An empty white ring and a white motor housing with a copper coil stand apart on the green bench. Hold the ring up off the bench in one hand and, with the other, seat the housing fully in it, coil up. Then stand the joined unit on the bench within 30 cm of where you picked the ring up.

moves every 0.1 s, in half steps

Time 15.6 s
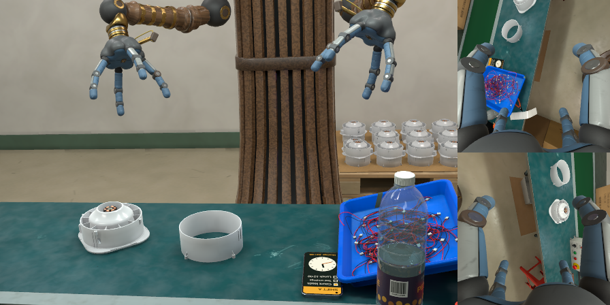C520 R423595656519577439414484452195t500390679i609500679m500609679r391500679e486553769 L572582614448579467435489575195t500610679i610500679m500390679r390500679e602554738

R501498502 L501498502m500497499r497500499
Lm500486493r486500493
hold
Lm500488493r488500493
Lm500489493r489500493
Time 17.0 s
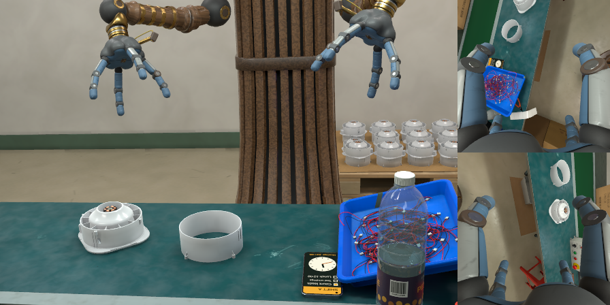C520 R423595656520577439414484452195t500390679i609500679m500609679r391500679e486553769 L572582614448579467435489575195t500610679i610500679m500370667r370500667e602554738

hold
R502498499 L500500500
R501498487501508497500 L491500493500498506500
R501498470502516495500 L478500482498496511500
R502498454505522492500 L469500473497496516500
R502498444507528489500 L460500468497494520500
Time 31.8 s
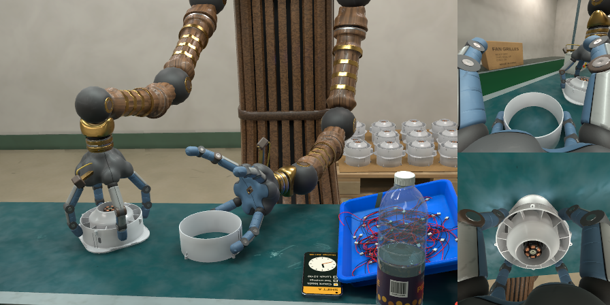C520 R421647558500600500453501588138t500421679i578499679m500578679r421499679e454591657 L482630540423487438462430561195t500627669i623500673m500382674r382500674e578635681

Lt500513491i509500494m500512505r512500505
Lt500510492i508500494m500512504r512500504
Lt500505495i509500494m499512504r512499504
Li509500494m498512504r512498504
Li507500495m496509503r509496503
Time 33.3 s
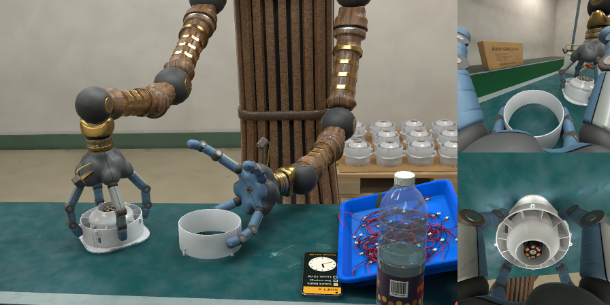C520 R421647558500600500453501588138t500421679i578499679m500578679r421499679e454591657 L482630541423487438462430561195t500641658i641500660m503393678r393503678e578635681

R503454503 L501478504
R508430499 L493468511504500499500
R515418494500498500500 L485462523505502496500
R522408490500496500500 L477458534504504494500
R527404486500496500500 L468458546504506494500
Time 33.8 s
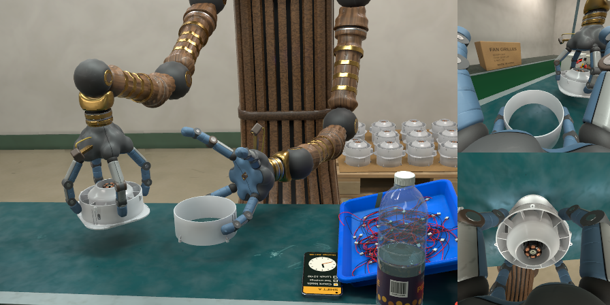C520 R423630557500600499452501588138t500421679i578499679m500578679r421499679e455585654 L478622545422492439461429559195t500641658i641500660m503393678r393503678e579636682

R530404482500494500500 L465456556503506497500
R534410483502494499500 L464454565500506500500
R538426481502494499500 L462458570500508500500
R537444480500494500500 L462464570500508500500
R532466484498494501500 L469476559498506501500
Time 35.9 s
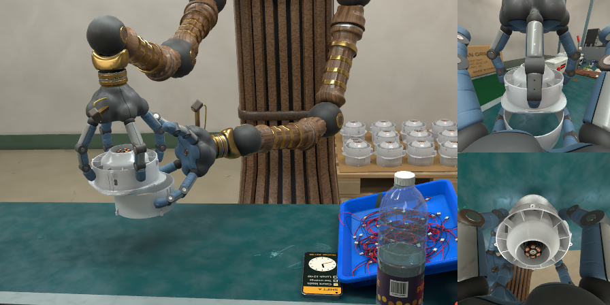C520 R435609549500600500445501584138t500421679i578499679m500578679r421499679e460569647 L443611554417494445465429562195t500641658i641500660m503393678r393503678e566628675

L464496479
R504498505 L475496486
R504502505 L489498493
R503506503
R501504504
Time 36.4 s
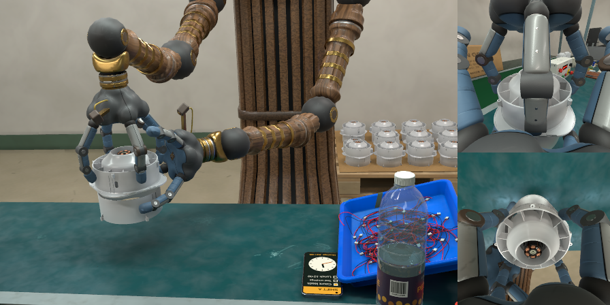C520 R435611549500600500445501584138t500421679i578499679m500578679r421499679e460570647 L437611550417494445465429561195t500641658i641500660m503393678r393503678e561623670

R501502504
hold
R503498503
R503498503
hold
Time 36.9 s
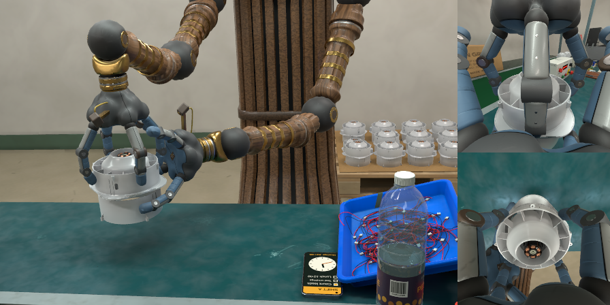C520 R435612549501600500445500584138t500421679i578499679m500578679r421499679e460570647 L437611550417494445464429561195t500641658i641500660m503393678r393503678e561623670

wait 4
R504496505 L502494506498500501500
hold
hold
hold
R503498503499500498500
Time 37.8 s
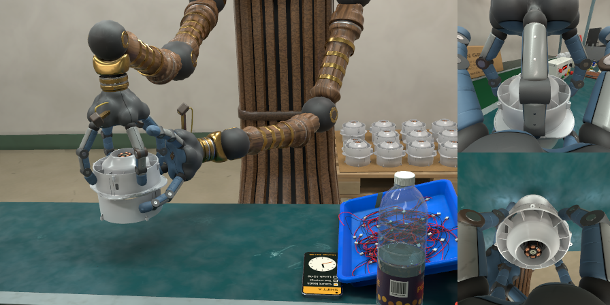C520 R435612549501600500445500584138t500421679i578499679m500578679r421499679e460571647 L437611550417494445465430562195t500641658i641500660m503393678r393503678e561623670

R503502501501500497500i470503497r530502497
R503506501
R503506503
R503504503
R503504503
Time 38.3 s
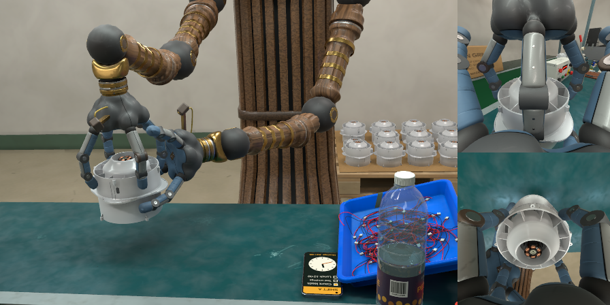C520 R435614549502600501445501584138t500421679i578500679m500578679r421500679e460570647 L437611550417494445465430562195t500641658i641500660m503393678r393503678e561623670

hold
R501502504
hold
hold
hold
R503492503
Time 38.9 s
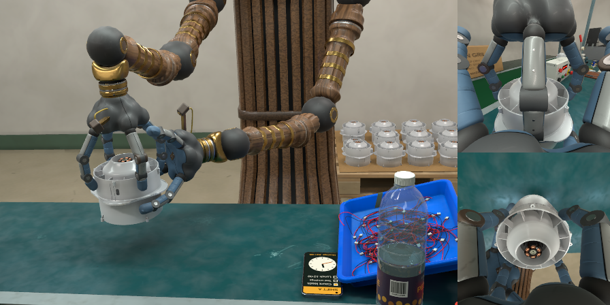C520 R435615549502600500445501584137t500421679i578500679m500578679r421500679e460571647 L437611550417494445465430562195t500641658i641500660m502392678r392502678e561623671

R501488504
R501488504
R501490504
R503496503
R503502503
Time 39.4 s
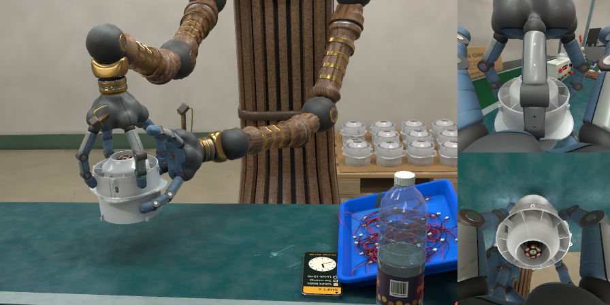C520 R435613549502600500445501584137t500421679i578500679m500578679r421500679e460570647 L437611550417494445465430562195t500641658i641500660m502392678r392502678e561623670

R503506503
R503504503
hold
hold
R502500506t500513499i477502498m500477498r523502498
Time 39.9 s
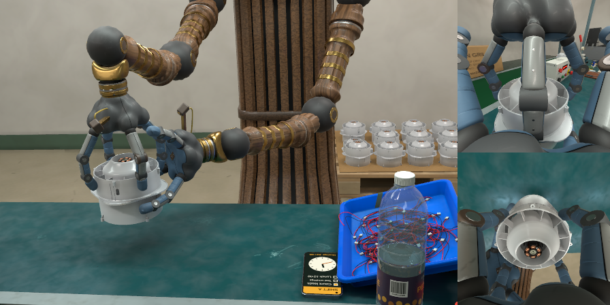C520 R435615549502600500445501584138t500421679i578500679m500578679r421500679e460571647 L437611550417494445465430562195t500641658i641500660m502392678r392502678e561623671

Rt500504500i492501500m500492500r508501500 L503494503
Rt500499500i501500500m500501500r499500500
R503500503t500499500i501500500m500501500r499500500 L503494503
Rt500498500i502500500m500501500r498500500
Rt500498500i502500500m500502500r498500500
Rt500494500i505500500m500505500r495500500
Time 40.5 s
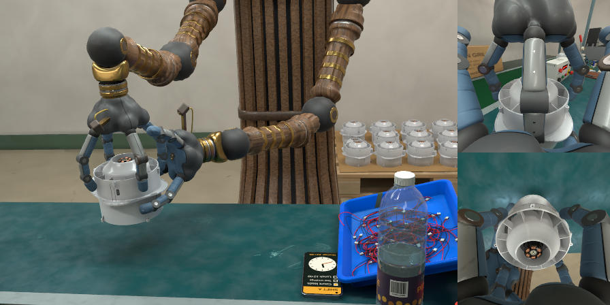C520 R435615549502600500445501584143t500418679i581500679m500581679r418500679e460571647 L437611550417494445465430562195t500641658i641500660m502392678r392502678e561623671

Rt500492500i509500500m500509500r492500500
Ri507500500
Rr496500500
hold
hold
L503496503
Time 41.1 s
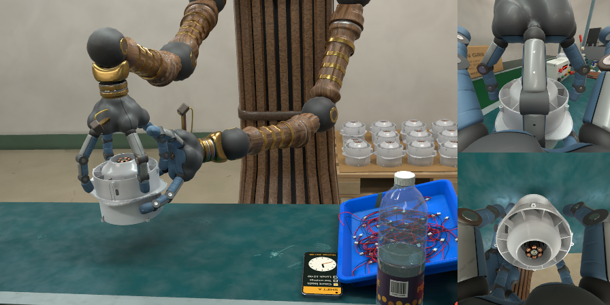C520 R435615549502600500445501584159t500410679i589500679m500589679r410500679e460571647 L437611550417494445465430562195t500641658i641500660m502392678r392502678e561623671

R501498504 L503498503
R501502504 L503500503
R503512503 L503510503
R503524503 L503522503
R503536503 L503536503
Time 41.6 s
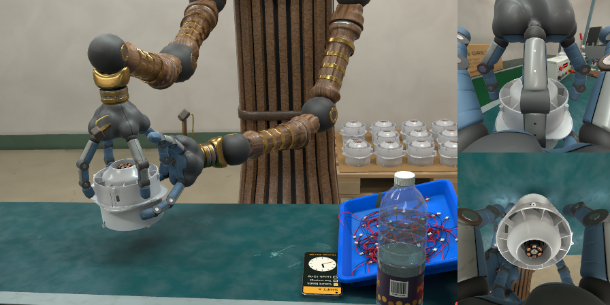C520 R435618549502600500445501584159t500410679i589500679m500589679r410500679e460572648 L437614550417494445464430562195t500641658i641500660m502392678r392502678e561623671

R501542504 L501542504
R501544504 L501546504
R504544505 L503542503
R503536503 L504536505
R503526503 L503526503
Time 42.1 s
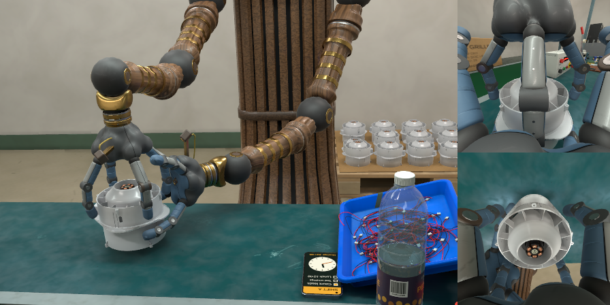C520 R435631549502600501445501584159t500410679i589500679m500589679r410500679e460577649 L437628550417494445465430562195t500641658i641500660m502392678r392502678e558624673

R501518504 L503518503
R502512506 L503510501
R501506504 L503504501
R503500503
hold
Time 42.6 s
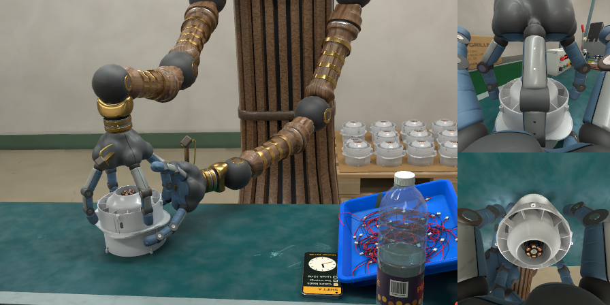C520 R435634549502600500445501584159t500410679i589500679m500589679r410500679e460578650 L437630550417494445465430562195t500641658i641500660m502392678r392502678e557623674

hold
Lm500491496r491500496
Lm500490495r490500495
Lm500488495r488500495
L503498503m500488494r488500494
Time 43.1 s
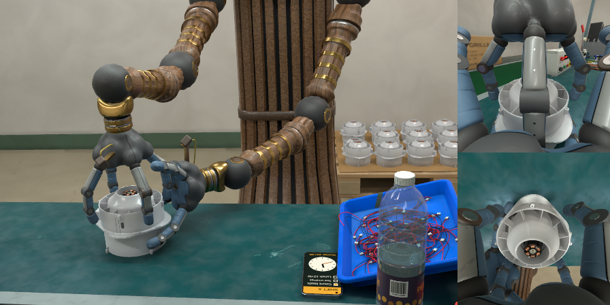C520 R435634549502600500445501584159t500410679i589500679m500589679r410500679e460578650 L437630550417494445465430562195t500641658i641500660m501381673r381502673e557623674

Lm499488494r488499494
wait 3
Lr499499500
hold
hold
R501494504 L523494515
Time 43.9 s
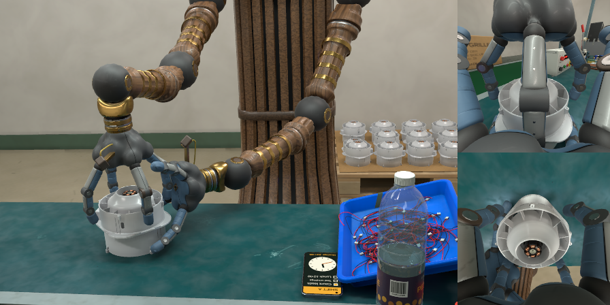C520 R435634549502600500445501584159t500410679i589500679m500589679r410500679e460578650 L437630550417494445465430562195t500641658i641500660m500371668r370500668e557623674

R501490504 L543490529
R503478503498500501500 L560484540
R503464503496500501500e491490499 L569476547
R496442506492500501500 L577470550
R485424510488500502500 L575464551
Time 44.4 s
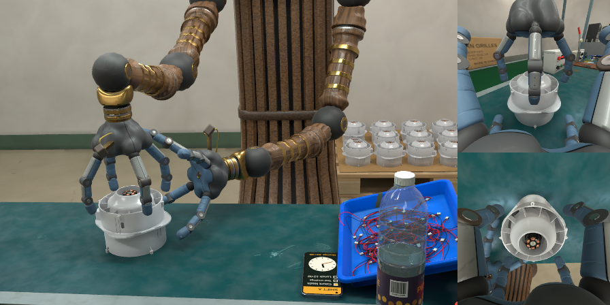C520 R435626549501600497445503583160t500410679i589500679m500589679r410500679e459580651 L453627560417494445464430561195t500641658i641500660m500371668r370500668e572636684

R467418515482500504500 L561462543e544530537
R449420517476500505500 L547464534
R441424518472500506500 L538468526
R441430518474500505500 L534470523
R448440515479500506500 L529474521
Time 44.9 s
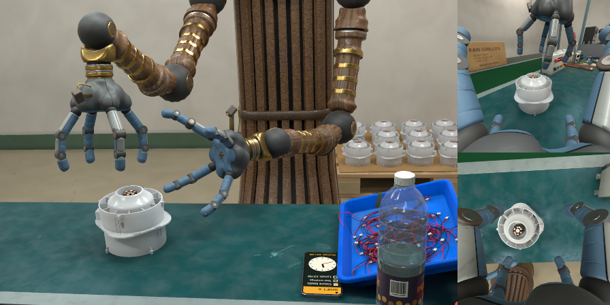C520 R422605553497597475444519581160t500410679i589500679m500589679r410500679e455589656 L465618569417494445464430562195t500641658i641500660m500371668r370500668e581642694

R460452513482500504500 L523478515
R481472507490500502500 L514486508
R495490504496502501500
hold
hold
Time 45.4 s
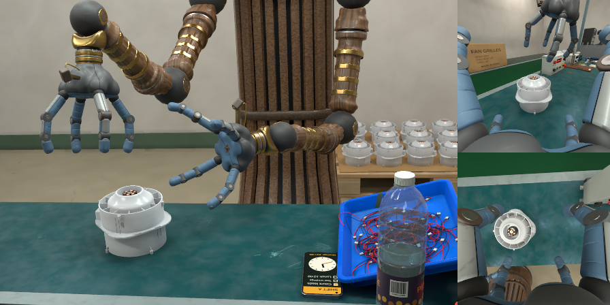C520 R416599554494594467444525579160t500410679i589500679m500589679r410500679e453591657 L468616571417494445464430562195t500641658i641500660m500371668r370500668e582643696

hold
hold
hold
L501498502
hold
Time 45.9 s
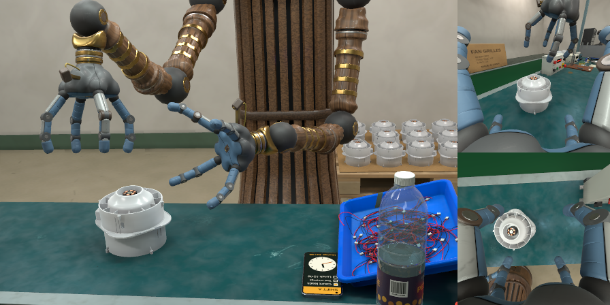C520 R416599554494594467444525579160t500410679i589500679m500589679r410500679e453591657 L468615571417494445465430562195t500641658i641500660m500371668r370500668e582643696

hold
hold
hold
hold
hold
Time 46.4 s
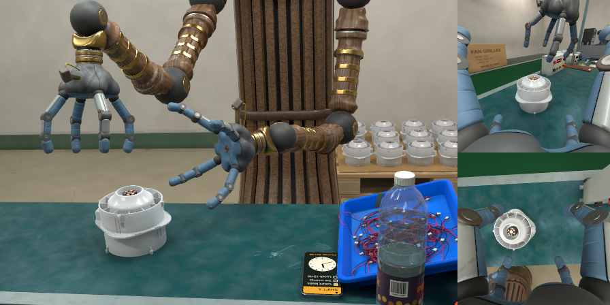C520 R416599554494594467444525579160t500410679i589500679m500589679r410500679e453591657 L468616571417494445465430562195t500641658i641500660m500371668r370500668e582643696

done
